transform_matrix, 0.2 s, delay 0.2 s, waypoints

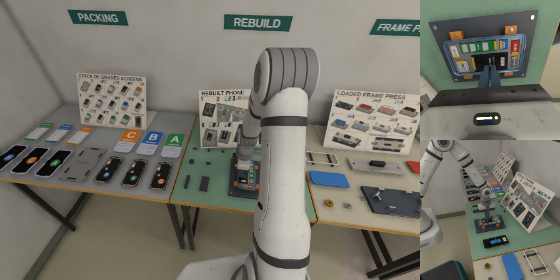R 499 -74 40, 0 0 -100, -96 28 0, 4. Base. Camera 6 138 739, 72 -11 -69, -14 -99 0
matrix: -0.283 -0.959 -0.005 0.499 -0.959 0.283 0.000 -0.074 0.001 0.005 -1.000 0.040; gripper: 0.004
base: 0.000 0.000 0.000

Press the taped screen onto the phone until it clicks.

matrix: -0.283 -0.959 -0.004 0.498 -0.959 0.283 0.004 -0.075 -0.003 0.005 -1.000 0.042; gripper: 0.007
